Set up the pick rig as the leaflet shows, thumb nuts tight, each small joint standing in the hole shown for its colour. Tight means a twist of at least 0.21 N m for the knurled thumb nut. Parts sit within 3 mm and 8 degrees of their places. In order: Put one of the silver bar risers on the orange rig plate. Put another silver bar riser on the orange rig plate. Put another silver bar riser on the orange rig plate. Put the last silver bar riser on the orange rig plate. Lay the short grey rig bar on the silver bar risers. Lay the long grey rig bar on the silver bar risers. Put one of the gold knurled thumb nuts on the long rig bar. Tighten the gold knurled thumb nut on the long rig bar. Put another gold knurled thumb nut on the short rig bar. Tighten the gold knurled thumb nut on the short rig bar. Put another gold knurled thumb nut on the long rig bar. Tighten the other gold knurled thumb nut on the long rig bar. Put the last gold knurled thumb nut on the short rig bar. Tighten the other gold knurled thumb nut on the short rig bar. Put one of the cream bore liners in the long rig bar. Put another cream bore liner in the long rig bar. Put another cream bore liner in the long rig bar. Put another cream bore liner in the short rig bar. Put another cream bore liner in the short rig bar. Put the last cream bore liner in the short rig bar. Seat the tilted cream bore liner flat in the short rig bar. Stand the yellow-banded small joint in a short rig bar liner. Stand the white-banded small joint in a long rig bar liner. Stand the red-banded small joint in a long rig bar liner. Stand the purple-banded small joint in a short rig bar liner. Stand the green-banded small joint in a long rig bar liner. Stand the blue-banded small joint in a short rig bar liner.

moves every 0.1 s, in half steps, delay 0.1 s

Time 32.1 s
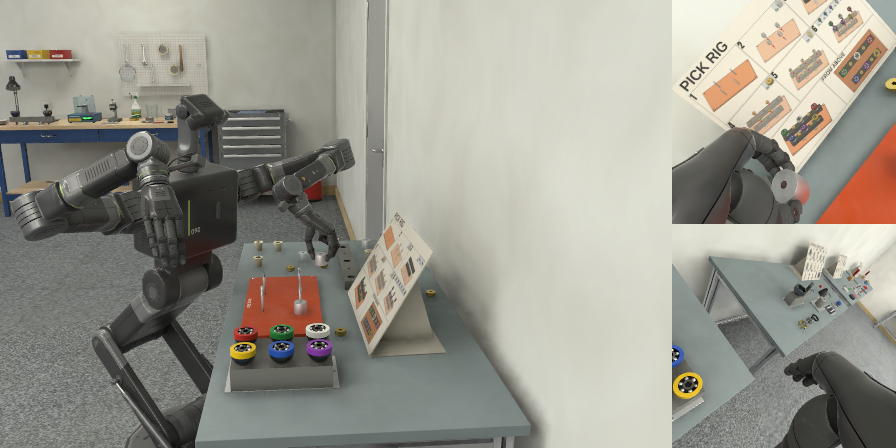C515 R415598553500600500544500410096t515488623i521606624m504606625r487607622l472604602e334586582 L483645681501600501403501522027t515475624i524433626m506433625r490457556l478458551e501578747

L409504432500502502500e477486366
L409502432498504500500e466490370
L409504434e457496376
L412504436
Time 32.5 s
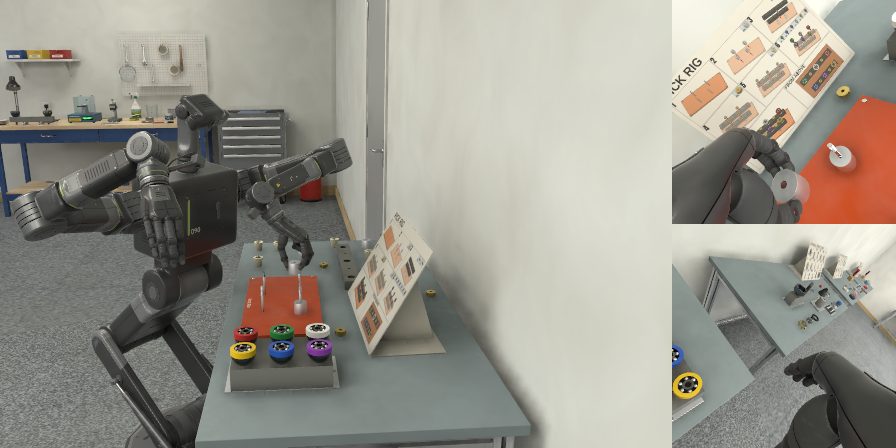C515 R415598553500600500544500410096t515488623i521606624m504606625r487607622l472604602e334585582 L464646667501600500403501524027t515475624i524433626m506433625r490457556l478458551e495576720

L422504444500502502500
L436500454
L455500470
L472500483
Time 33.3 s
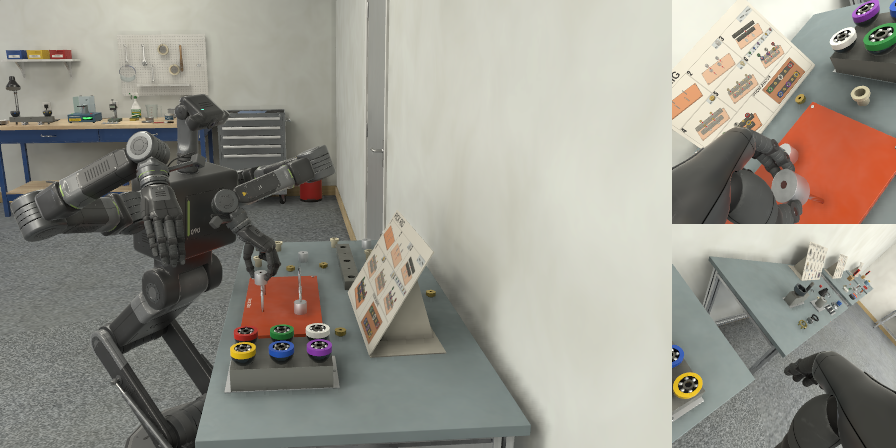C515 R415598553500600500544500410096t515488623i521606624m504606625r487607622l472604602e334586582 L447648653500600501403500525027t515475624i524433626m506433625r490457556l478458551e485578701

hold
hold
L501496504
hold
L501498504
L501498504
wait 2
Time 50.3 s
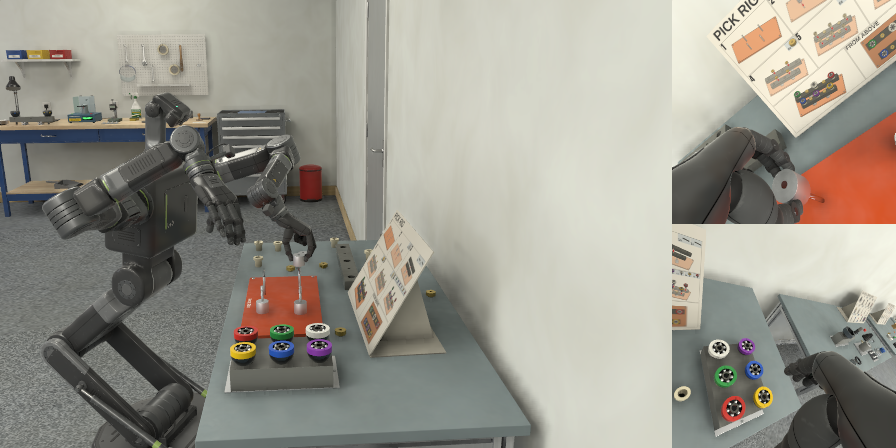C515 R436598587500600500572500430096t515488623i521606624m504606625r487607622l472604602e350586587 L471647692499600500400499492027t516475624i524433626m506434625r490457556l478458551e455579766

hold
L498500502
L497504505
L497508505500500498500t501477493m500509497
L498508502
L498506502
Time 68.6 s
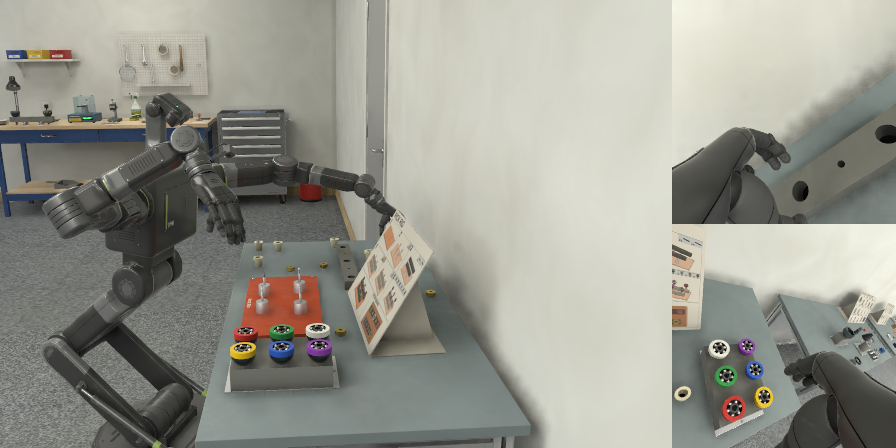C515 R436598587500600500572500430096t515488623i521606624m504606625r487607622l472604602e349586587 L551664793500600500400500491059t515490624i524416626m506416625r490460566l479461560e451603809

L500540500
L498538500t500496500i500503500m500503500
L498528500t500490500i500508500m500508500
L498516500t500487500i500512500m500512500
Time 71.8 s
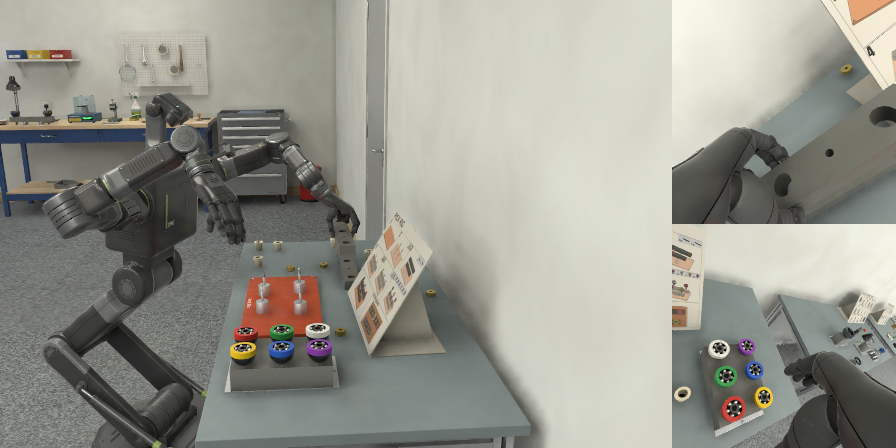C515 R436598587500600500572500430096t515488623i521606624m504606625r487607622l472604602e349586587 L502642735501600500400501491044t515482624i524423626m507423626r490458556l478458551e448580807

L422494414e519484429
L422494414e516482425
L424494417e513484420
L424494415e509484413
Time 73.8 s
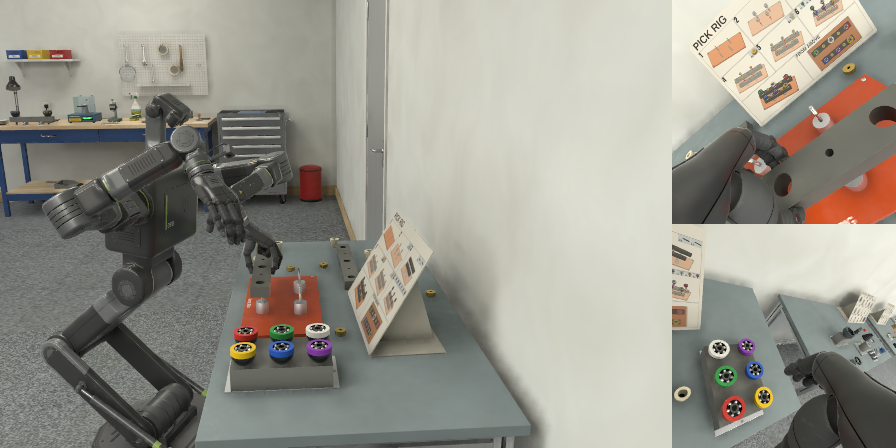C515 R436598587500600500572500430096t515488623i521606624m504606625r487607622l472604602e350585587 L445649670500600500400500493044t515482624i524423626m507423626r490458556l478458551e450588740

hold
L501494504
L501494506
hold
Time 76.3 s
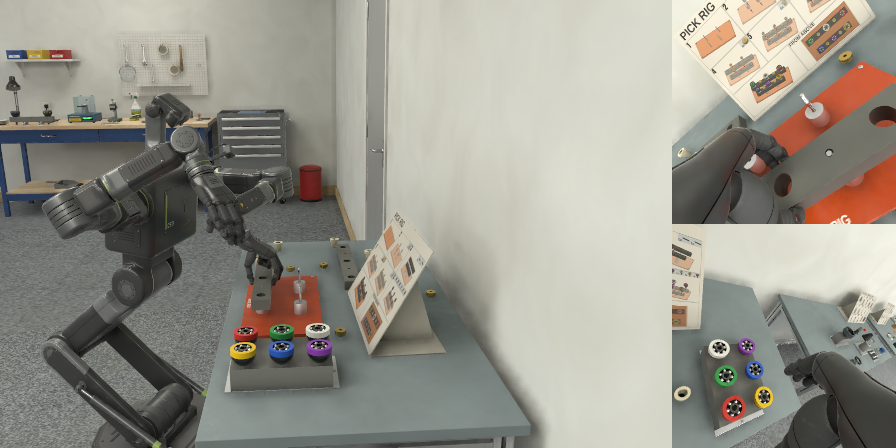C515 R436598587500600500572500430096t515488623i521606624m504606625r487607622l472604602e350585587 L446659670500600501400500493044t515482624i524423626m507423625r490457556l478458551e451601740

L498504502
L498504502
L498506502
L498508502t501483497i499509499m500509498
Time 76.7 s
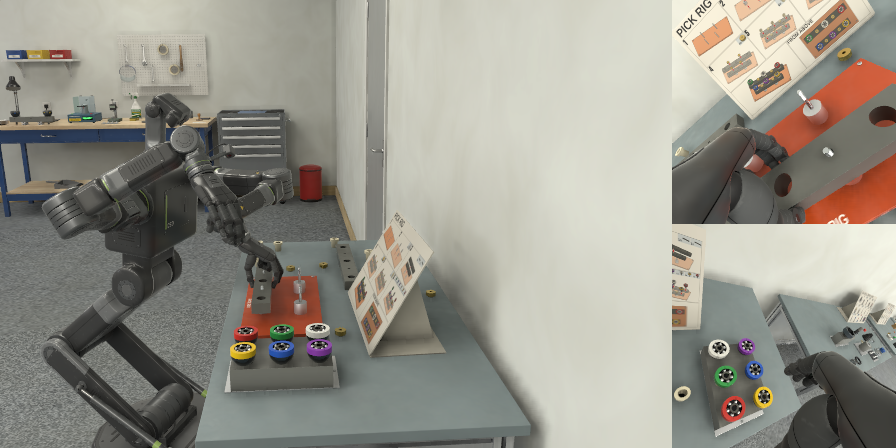C515 R436598587500600500572500430096t515488623i521606624m504606625r487607622l472604602e350585587 L446661670500600501400500493044t515482624i524423626m506423625r490457556l478458551e451602740

L498504502t499500500i500501500m500501500
L498500502t500501500i500499500m500499500
Lt500501500i500498500m500498500
Lt500501500i500498500m500498500
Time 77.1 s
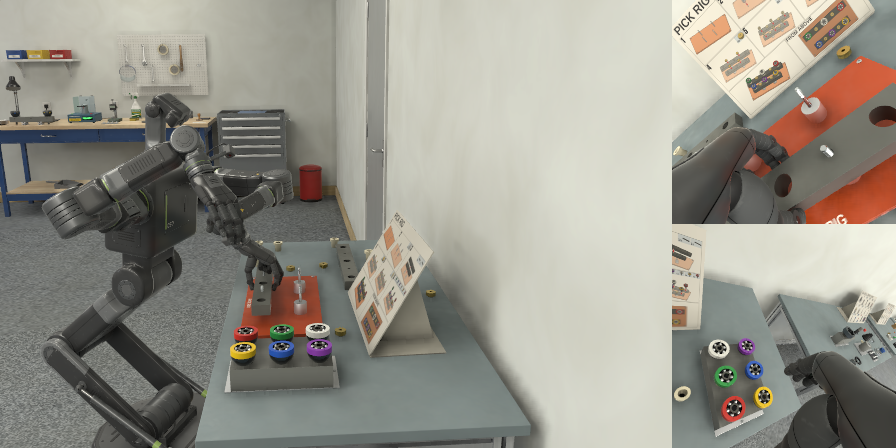C515 R436598587500600500572500430096t515488623i521606624m504606625r487607622l472604602e350585587 L446662670500600501400500493047t515485625i524422626m507422626r490457556l478458551e451602740

Lt500502500i500497500m500497500
Lt500509500i500493500m500493500r500501504l500501501
Lt500508500r500501503l501502505
Lt500505500i499496500m500496500r500502507l500501504
Lr500501504l500501503
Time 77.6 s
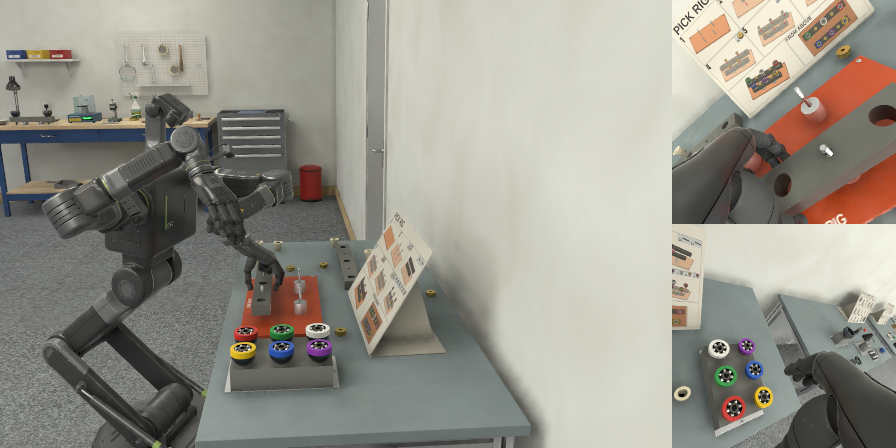C515 R436598587500600500572500430096t515488623i521606624m504606625r487607622l472604602e350585587 L446662670500600501400500493063t515492625i524415626m507415626r490458559l478460554e451603740

L496498503t500499500l500500502
Lr500500502
Lr500500502l501500502
Lr500500502
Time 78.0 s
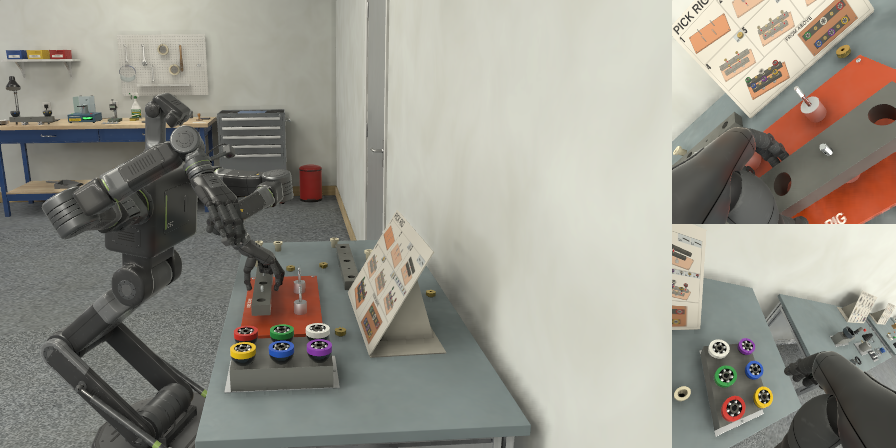C515 R436598587500600500572500430096t515488623i521606624m504606625r487607622l472604602e350585587 L445662670500600501400500493063t515492625i523414626m507414626r490459564l478460557e451603740

L498496502r500500502l500500502
L498488502498498498500l500500502
L500474502t500503500i500497500m500497500
L501450504498500498500r500500501
L508434511
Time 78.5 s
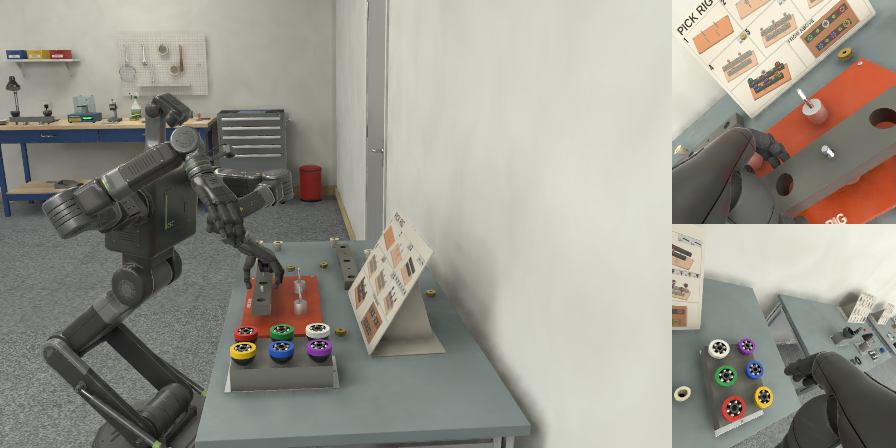C515 R436598587500600500572500430096t515488623i521606624m504606625r487607622l472604602e350585587 L445659670500600500400500492065t515493625i523413626m507413626r490459565l478460559e452600740

L533440530e512448540
L562458553e517440564
L581476570e523464585
L586490575e522488591
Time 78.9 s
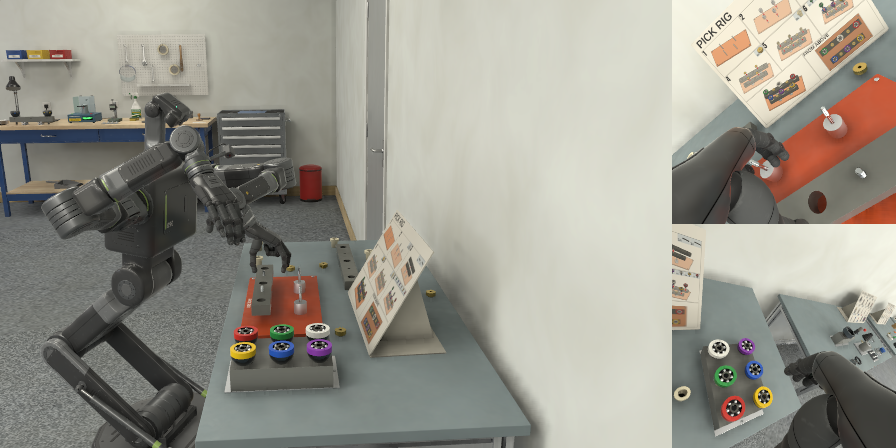C515 R436598587500600500572500430096t515488623i521606624m504606625r487607622l472604602e350585587 L454648677501600500400501492068t515495625i523412626m507412626r490459566l478460559e455591753

L589500578e518500592
L587500579500500500500e512498591
L582504584
L574506587
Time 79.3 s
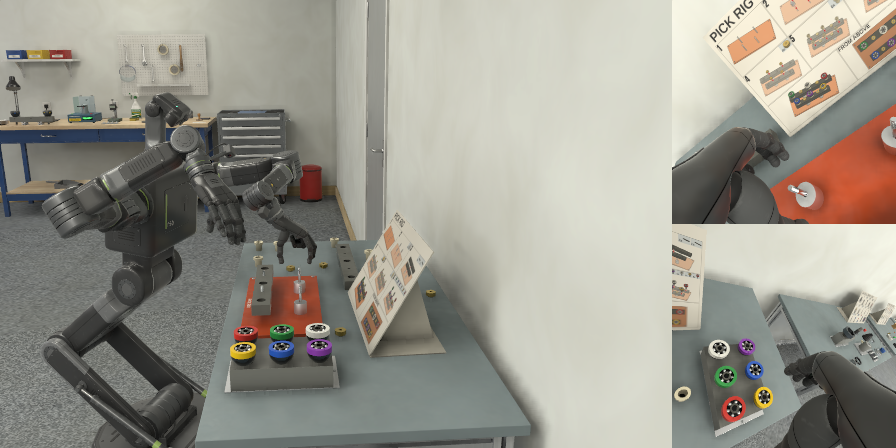C515 R436598587500600500572500430096t515488623i521606624m504606625r487607622l472604602e349585587 L472649693500600500400500492068t515495625i523412626m507412626r490459566l478460559e458591772

L569510592
L565516593
L564518597
L561520600
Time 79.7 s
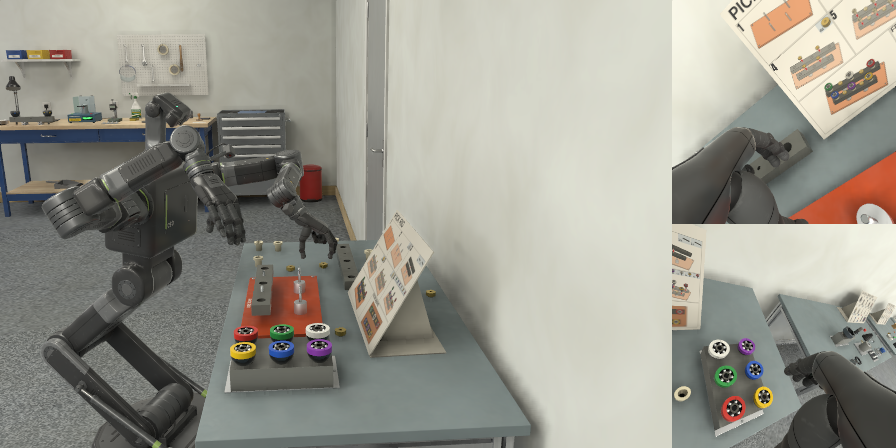C515 R436598587500600500572500430096t515488623i521606624m504606625r487607622l472604602e349585587 L485651709500600500400500492068t515495625i523412626m507412626r490459566l478460559e457594787

L555520601
L553522602
L549524600e470512575
L549524600e469508567
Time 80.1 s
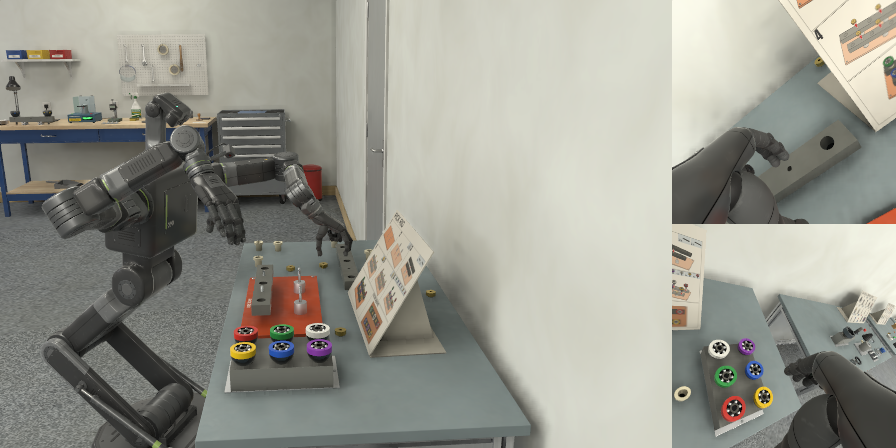C515 R436598587500600500572500430096t515488623i521606624m504606625r487607622l472604602e349586587 L499656732500600500400500492068t515495625i523412626m507412626r490459566l478460559e451598809

L540520590
L531516575
L520512551
L513508532
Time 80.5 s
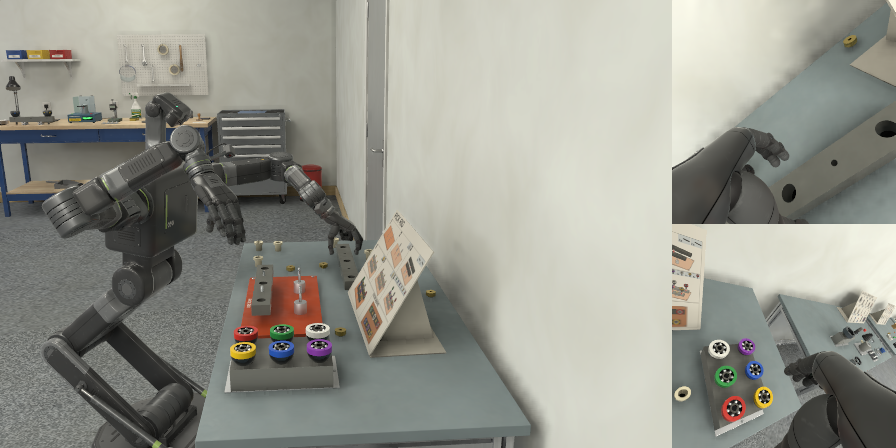C515 R436598587500600500572500430096t515488623i521606624m504606625r487607622l472604602e349585587 L507661750500600500400500492068t515495625i523412626m507412626r490459566l478460559e446601819

L505502515
hold
hold
hold
hold
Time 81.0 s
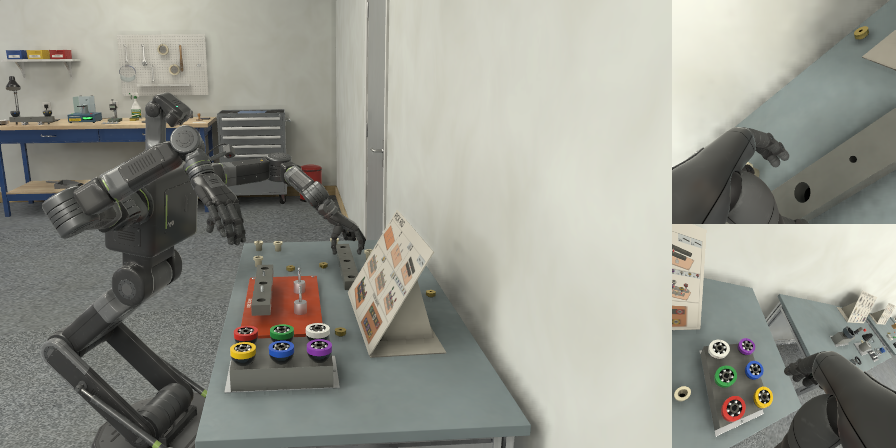C515 R436598587500600500572500430096t515488623i521606624m504606625r487607622l472604602e349585587 L508662752500600500400500492068t515495625i523412626m507412626r490459566l478460559e445601820

hold
L500498498
hold
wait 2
L496502503
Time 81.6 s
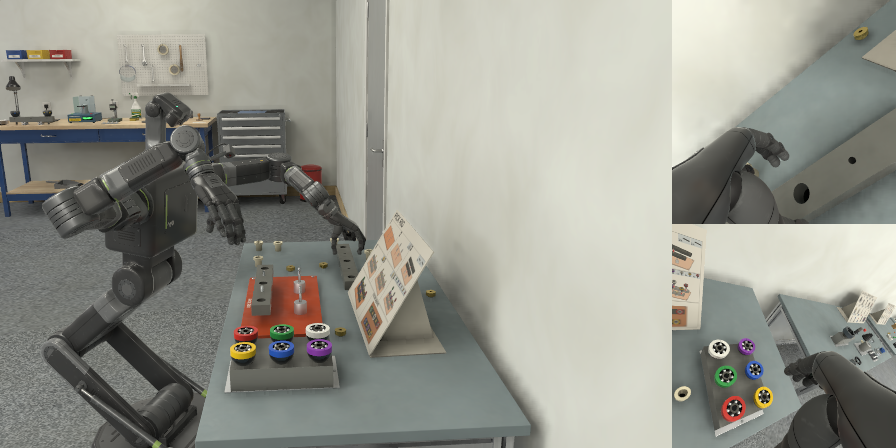C515 R436598587500600500572500430096t515488623i521606624m504606625r487607622l472604602e349585587 L508662752500600500400500492068t515495625i523412626m507412626r490459566l478460559e445601819

L496510503
L496524503
L498536502
L498542502
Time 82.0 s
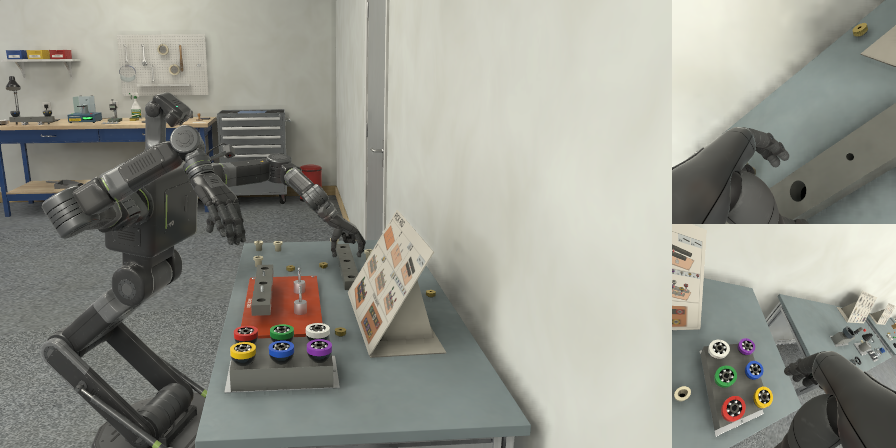C515 R436598587500600500572500430096t515488623i521606624m504606625r487607622l472604602e349585587 L508665752500600500400500492068t515495625i523412626m507412626r490459566l478460559e445602819

L498540500t500498500i500501500m500503500
L496530501t500493500i500507500m500509500
L498518500500500500500t500489500i500510500m500512500e503502495
Lt500489500i500510500m500512500
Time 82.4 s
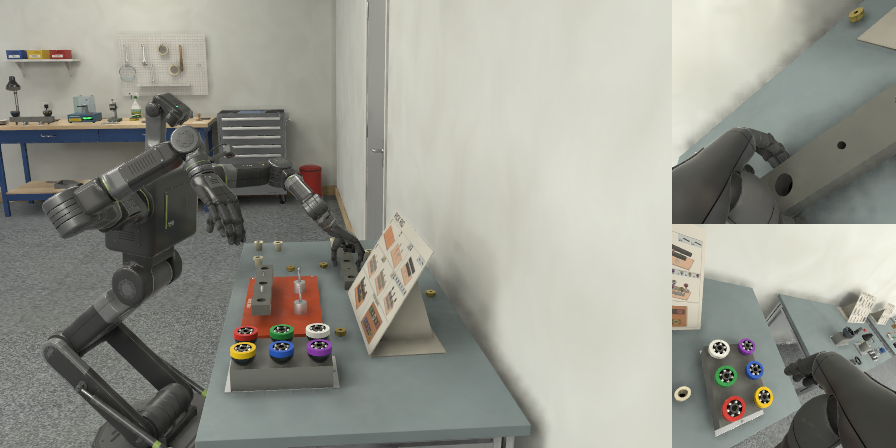C515 R436598587500600500572500430096t515488623i521606624m504606625r487607622l472604602e349585587 L508673752500600500400500492059t515491625i523415626m507417626r490459566l478460559e446606819

Lt500490500i500511500m500513500
Lt500490500i500512500m500500499
Lt501496499i500503499m499504498
L496500503t501482496i499507498m499509496r500500498l501500498
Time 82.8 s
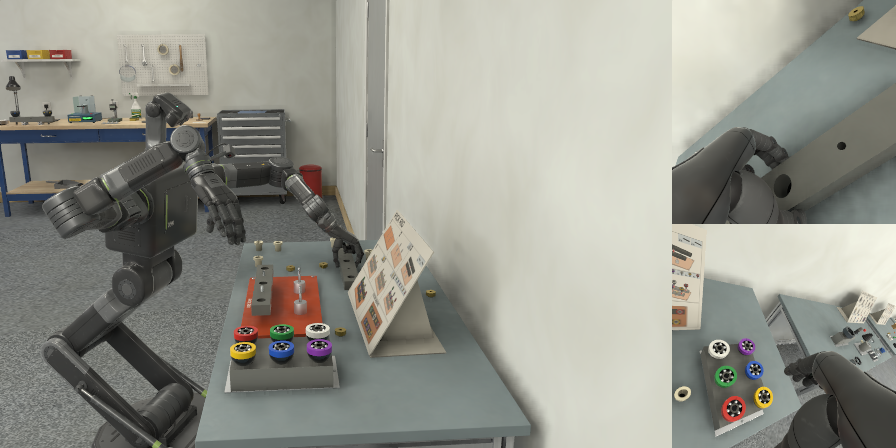C515 R436598587500600500572500430096t515488623i521606624m504606625r487607622l472604602e349585587 L508673752500600500400500492046t515485625i524424626m507423626r490459566l478460559e446605818

Lt502471492i498513496m499516495r500500497
L498496502t503468491i498516496m499517495l501500497
L498488502t503467491i499518497m499519495r500500497
L498474502t503468491i499518497r500500497l501500498
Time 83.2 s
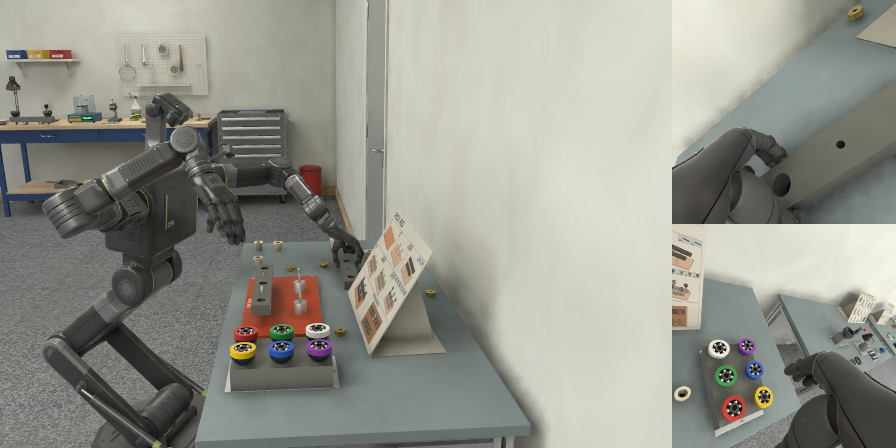C515 R436598587500600500572500430096t515488623i521606624m504606625r487607622l472604602e349585587 L508674752500600500400500492044t515483624i523424625m506424625r490459563l479460557e446605818

L500446500l500500498
L500418498r500500497l500500498
L498392492
L496384482t502466490r500499497l500499498e504452489
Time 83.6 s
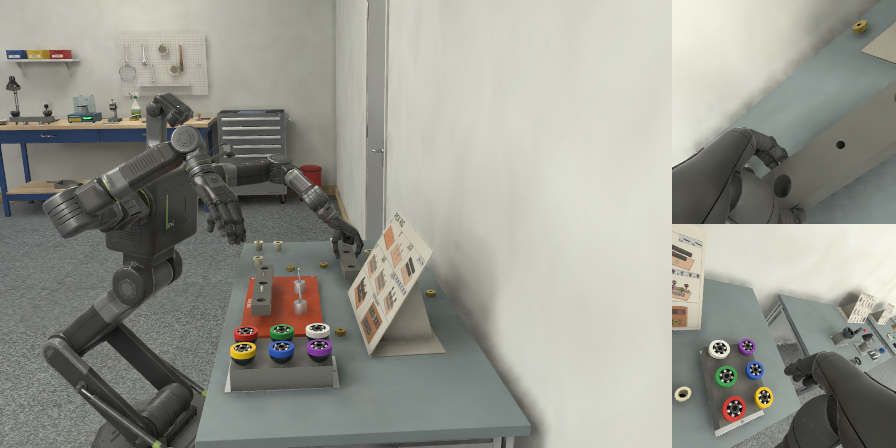C515 R436598587500600500572500430096t515488623i521606624m504606625r487607622l472604602e349585587 L508660752500600500400500492044t515484625i524425626m506425626r490460560l479460554e445601820

L495382462e511448475
L489396443e520454457
L486420417r500499498l500499498e530460435
L482444400e535470420
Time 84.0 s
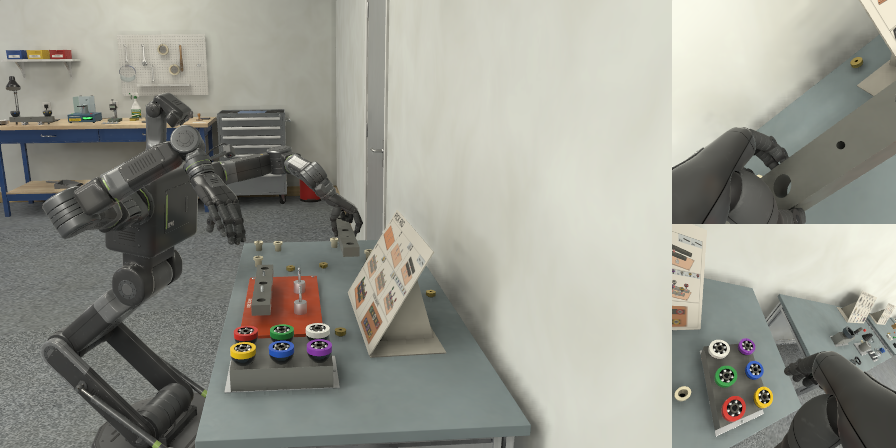C515 R436598587500600500572500430096t515488623i521606624m504606625r487607622l472604602e349586587 L506642743500600500400500492044t515483625i524425626m506425626r490459558l479459553e447593815

L478472390e535482411
L476488389m500518494r499499499e532486404
L466500391e526490405
L457504394e520494406
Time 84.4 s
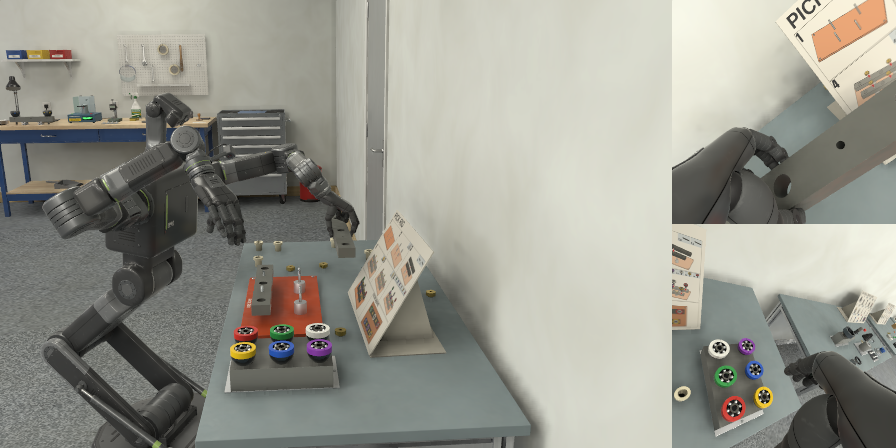C515 R436598587500600500572500430096t515488623i521606624m504606625r487607622l472604602e349585587 L501638717500600500400500492044t515483625i524425626m506425626r490458556l478459551e455588793

L450508400e515500409
L444514401e510504408
L440514406e504504409
L437518409e500508408
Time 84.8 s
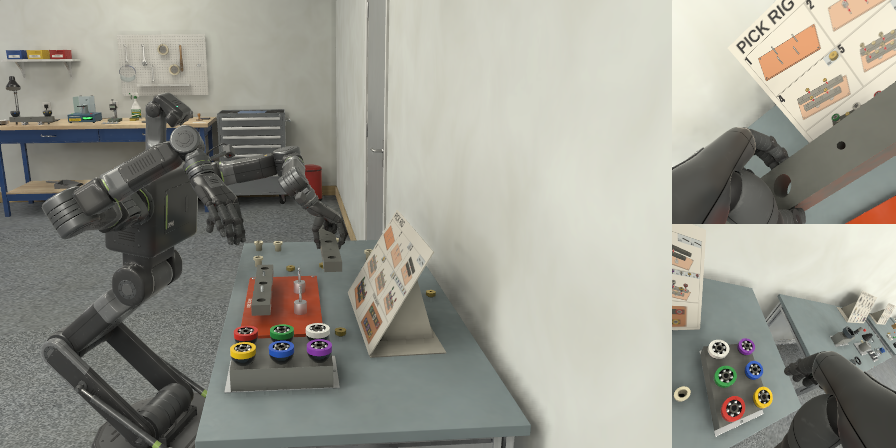C515 R436598587500600500572500430096t515488623i521606624m504606625r487607622l472604602e349585587 L492641699500600500400500492044t515483625i524425626m506425626r490457556l478458551e457589779

L435518411e494508409
L434520415e490512410
L441516428e487508423
L448514441
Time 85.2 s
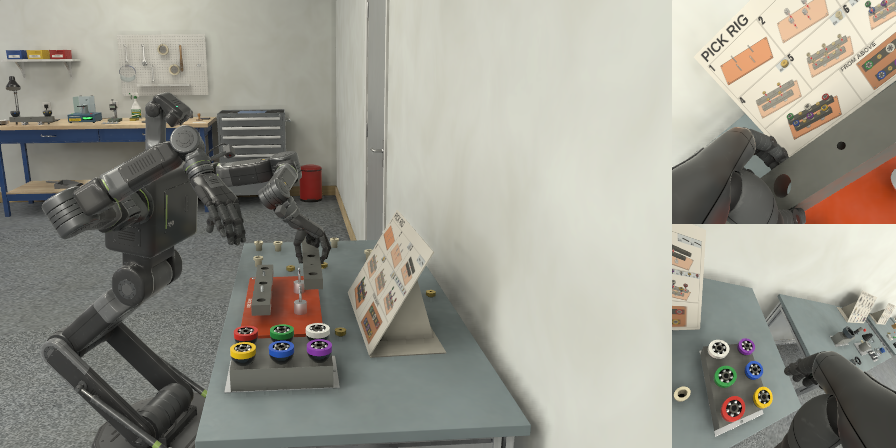C515 R436598587500600500572500430096t515488623i521606624m504606625r487607622l472604602e349585587 L477647678500600500400500492044t515483625i524425626m506425626r490457556l478458551e456591756

L464506460
L475502476
L490498492
L496494499
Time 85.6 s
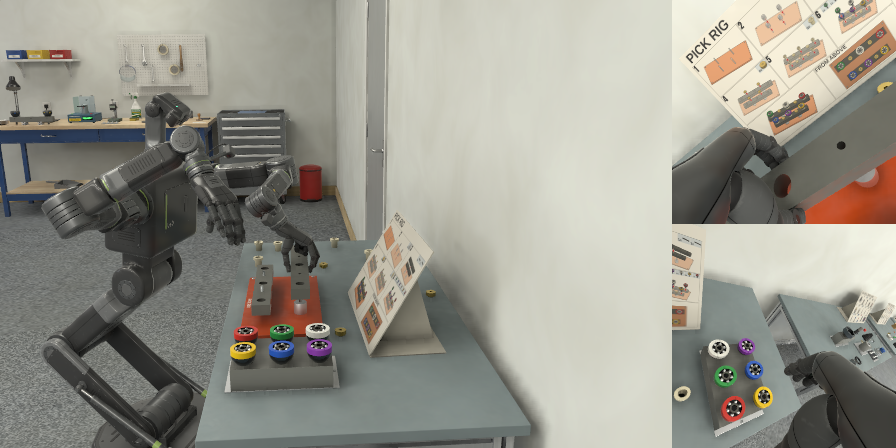C515 R436598587500600500572500430096t515488623i521606624m504606625r487607622l472604602e349585587 L472649672500600500400500492044t515483625i524425626m506425626r490457556l478458551e454593749

L498492502
hold
hold
hold
L499492504
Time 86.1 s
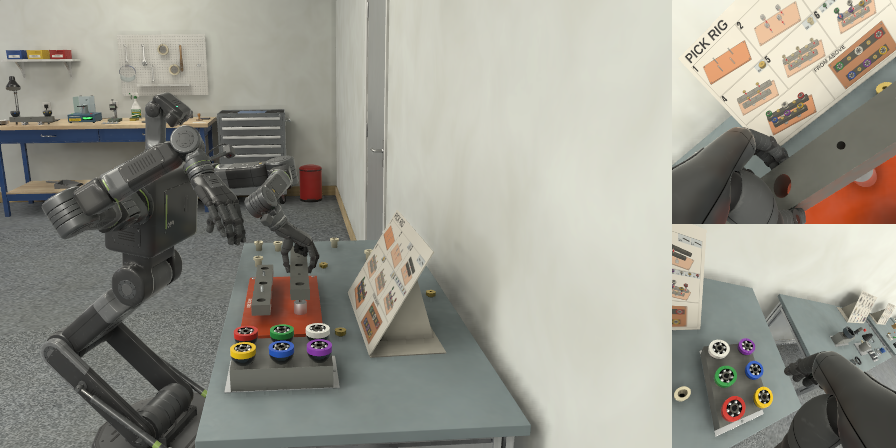C515 R436598587500600500572500430096t515488623i521606624m504606625r487607622l472604602e349585587 L472649672500600500400500492044t515483625i524425626m506425626r490457556l478458551e454593749

hold
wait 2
L498494502
L500498502502500500500
L500502502
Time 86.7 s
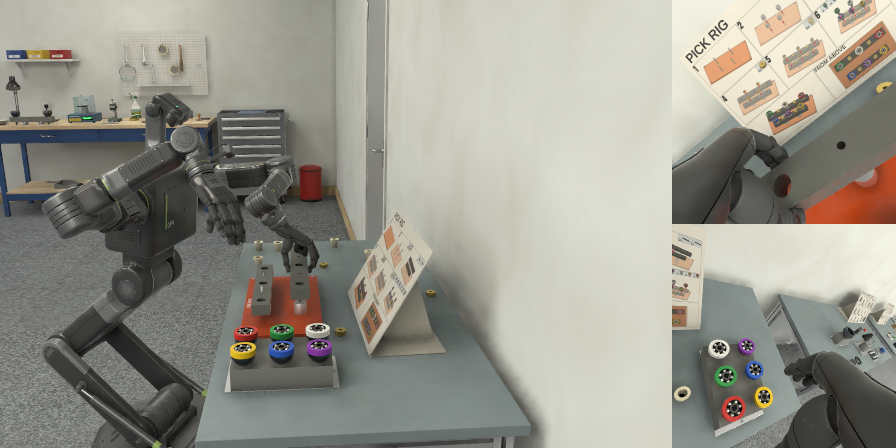C515 R436598587500600500572500430096t515488623i521606624m504606625r487607622l472604602e349585587 L472649672500600500400500492044t515483625i524425626m506425626r490457556l478458551e454593749

L500504502502500500500
L498504502
L498504502
L498504502
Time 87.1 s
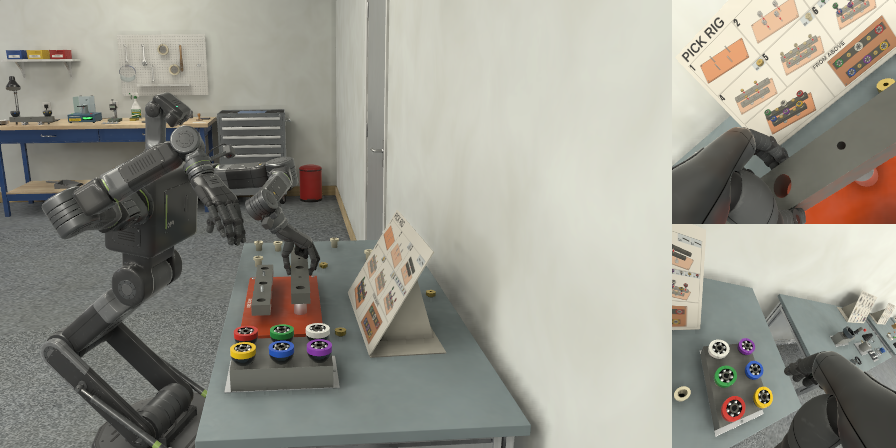C515 R436598587500600500572500430096t515488623i521606624m504606625r487607622l472604602e349585587 L473652672500600502400500492044t515483625i524425626m506425626r490457556l478458551e454594748

L498504502
L498504502
L498504502
L498504502
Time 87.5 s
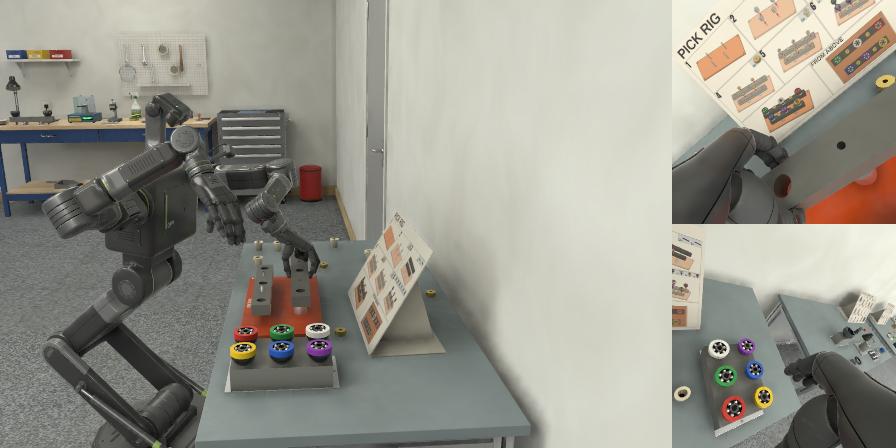C515 R436598587500600500572500430096t515488623i521606624m504606625r487607622l472604602e349585587 L473654672500600502400500492044t515483625i524425626m506425626r490457556l478458551e454595748

L498504502
L498504502
L498504502
L498504502
